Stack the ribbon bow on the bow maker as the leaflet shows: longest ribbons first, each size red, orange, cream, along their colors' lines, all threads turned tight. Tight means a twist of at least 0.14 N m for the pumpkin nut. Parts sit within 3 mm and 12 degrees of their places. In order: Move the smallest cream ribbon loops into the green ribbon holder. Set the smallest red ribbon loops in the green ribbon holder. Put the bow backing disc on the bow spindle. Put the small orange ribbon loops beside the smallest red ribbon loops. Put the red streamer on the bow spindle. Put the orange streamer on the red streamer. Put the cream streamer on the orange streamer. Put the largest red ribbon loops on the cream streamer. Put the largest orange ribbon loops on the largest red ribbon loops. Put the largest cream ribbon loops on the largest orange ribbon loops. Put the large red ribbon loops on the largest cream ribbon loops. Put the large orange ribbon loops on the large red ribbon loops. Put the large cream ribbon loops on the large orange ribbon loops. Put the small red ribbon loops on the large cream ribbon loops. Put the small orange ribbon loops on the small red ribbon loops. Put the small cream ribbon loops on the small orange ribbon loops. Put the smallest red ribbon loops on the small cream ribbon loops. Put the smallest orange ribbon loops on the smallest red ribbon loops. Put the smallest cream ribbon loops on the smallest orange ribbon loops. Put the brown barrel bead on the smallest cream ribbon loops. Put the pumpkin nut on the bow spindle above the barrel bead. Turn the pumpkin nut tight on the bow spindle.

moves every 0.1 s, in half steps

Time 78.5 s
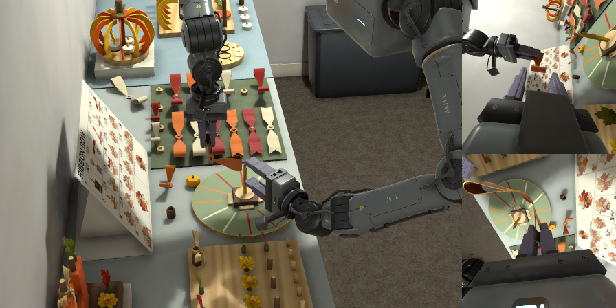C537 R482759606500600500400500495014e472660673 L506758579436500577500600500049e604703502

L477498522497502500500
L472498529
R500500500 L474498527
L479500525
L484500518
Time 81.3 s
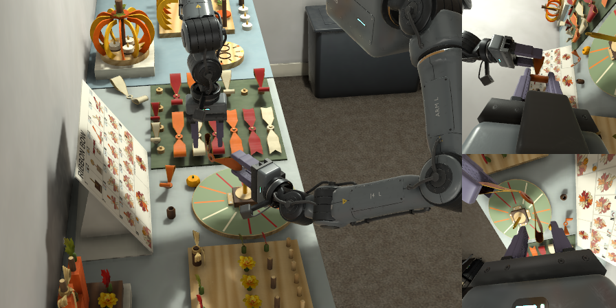C537 R482759606500600500400500495048e472661673 L499757587437501578499600498034e598708505

R500470500e499470501
R500460500500492500500e501452499 L500500500506500495500
R501460499500476500500e503452497 L500500500515500484500
R507468496500462500500e506462492 L501500501525500471500
R507474490500452500500e506468489 L500500500533500459500
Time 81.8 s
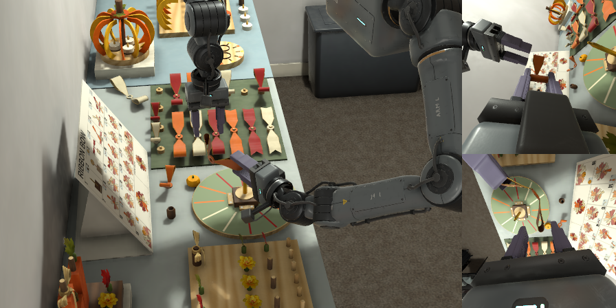C537 R482749606500600500402500478048e472650672 L499757587437500577512599509034e599708506

R510482493500448500500e506478489 L500500500539500450500
R509482492500450500500e504478493 L500500500541500448500
R510484493500456500500e504484493 L500500500546500446500
R509486492500468500500e503488494 L500500500546500446500
R506492495500482500500e503492494 L500500500544500445500
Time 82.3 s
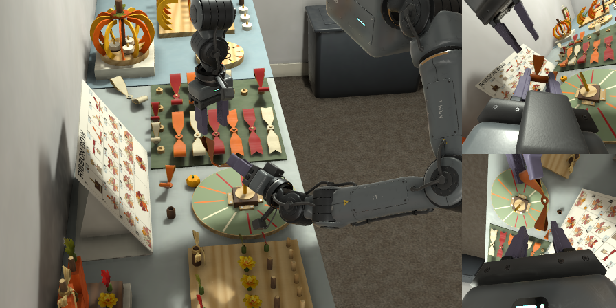C537 R485745604500600499421499439048e474645670 L499757587437500578556569545034e601710507

R503496497 L500500500544500445500
L500500500543500446500
R500500500500500500500 L500500500541498448500
L500500500536500456500
L500500500528500466500
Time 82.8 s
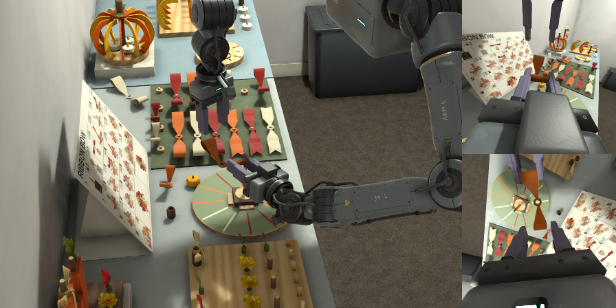C537 R485744603500600499423499437048e474644670 L499757587437501578577509563034e604712509

L499500499518500478500
hold
L500500500
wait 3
R496522507500500497500
R490546512502500496500
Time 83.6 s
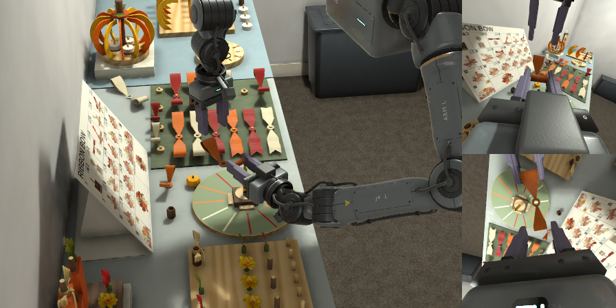C537 R485746604500600500422500437048e473646670 L499757587437501578578501563034e604713509

R488558514502500496500
R490560510
R494550505501502499500
R500536503
R500518500
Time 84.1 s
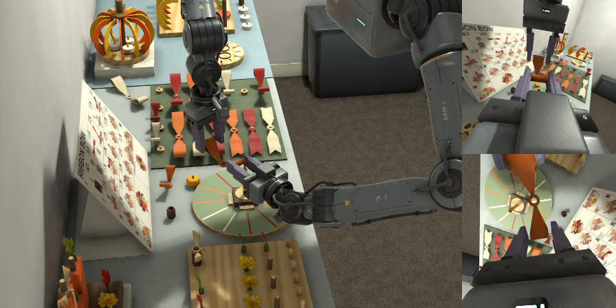C537 R483760606503600501422503437048e473655669 L499757587437501578578501563034e604713509

R499506501
hold
R500500500
R500500500500500500482
hold
hold
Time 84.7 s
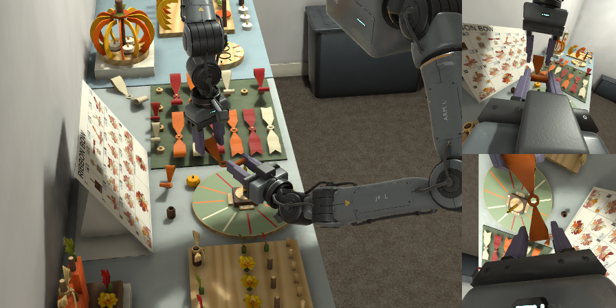C537 R483761606503600501422503437044e473655669 L499757587437501578578501563034e604713509

hold
hold
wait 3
L500500500500500500515
hold
hold
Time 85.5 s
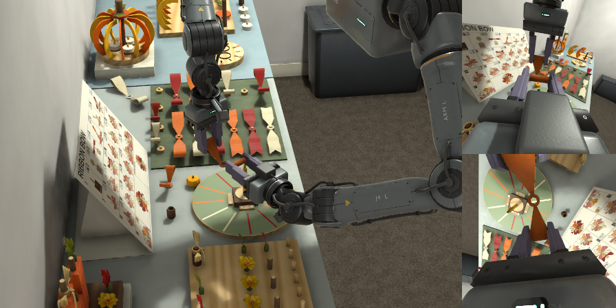C537 R483761606503600501422503437034e473655669 L499757587437501577577501563048e604713509

hold
hold
hold
L507500493
L519500477
R495502510 L536500456
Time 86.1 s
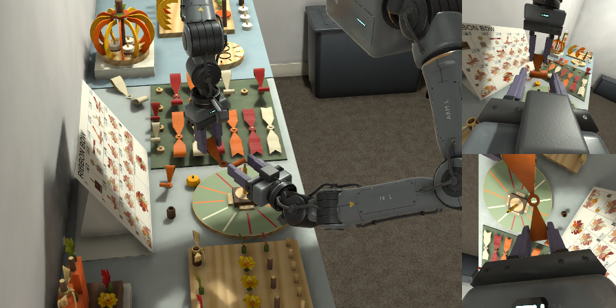C537 R483761607503600501422503437034e473655669 L501757584437501577577501563049e606711508

R482506530 L550500437
R464512555500504500500 L561500427
R450518579499510501500 L565498423
R440522594499514501500 L567498419
R437524600500516500500 L567500419
